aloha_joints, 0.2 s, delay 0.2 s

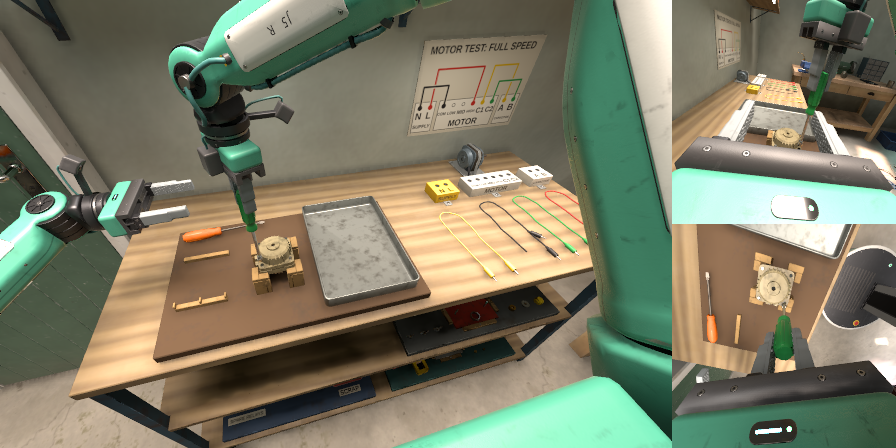R joints 137 3 -130 91 -37 64 123, 551 35 278, 1 1 -100, -91 -42 -1, 21. L joints 52 48 -47 92 148 -58 104, 619 152 258, 0 -100 2, -100 0 0, 75. Torso joints 585. Base. Camera 136 -20 582, 71 -19 -68, -26 -97 0
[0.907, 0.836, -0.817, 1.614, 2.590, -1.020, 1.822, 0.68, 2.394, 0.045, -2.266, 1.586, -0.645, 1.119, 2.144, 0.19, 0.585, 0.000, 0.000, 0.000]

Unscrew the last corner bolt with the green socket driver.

[0.907, 0.833, -0.819, 1.612, 2.589, -1.020, 1.822, 0.68, 2.374, 0.046, -2.271, 1.607, -0.667, 1.092, 2.273, 0.00, 0.586, 0.000, 0.000, 0.000]
